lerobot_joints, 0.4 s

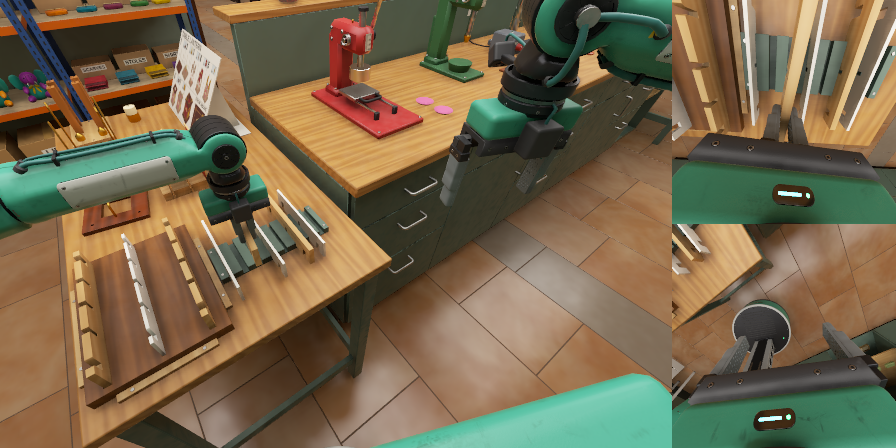R joints 133 66 -108 127 -63 97 -119, 405 -297 306, 0 0 -100, 0 -100 0, 110. L joints 89 27 -91 98 89 -88 87, 580 67 114, 1 0 -100, 28 -96 0, 12. Torso joints 579. Base. Camera 134 -20 571, 68 -15 -72, -22 -98 0
{"right_j1.pos": 133.5, "right_j2.pos": 65.5, "right_j3.pos": -107.6, "right_j4.pos": 127.4, "right_j5.pos": -62.7, "right_j6.pos": 97.2, "right_j7.pos": -119.1, "right_grip.pos": 100, "left_j1.pos": 89.4, "left_j2.pos": 26.8, "left_j3.pos": -91.3, "left_j4.pos": 98.0, "left_j5.pos": 88.7, "left_j6.pos": -88.2, "left_j7.pos": 87.3, "left_grip.pos": 10, "t1.pos": 579.0, "forward.pos": 0.0, "left.pos": 0.0, "turn_left.pos": 0.0}

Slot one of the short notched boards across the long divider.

{"right_j1.pos": 133.5, "right_j2.pos": 65.5, "right_j3.pos": -107.6, "right_j4.pos": 127.5, "right_j5.pos": -62.7, "right_j6.pos": 97.2, "right_j7.pos": -119.1, "right_grip.pos": 100, "left_j1.pos": 89.8, "left_j2.pos": 34.0, "left_j3.pos": -90.2, "left_j4.pos": 99.1, "left_j5.pos": 89.4, "left_j6.pos": -89.5, "left_j7.pos": 64.2, "left_grip.pos": 0, "t1.pos": 579.1, "forward.pos": -0.1, "left.pos": 0.0, "turn_left.pos": 0.0}
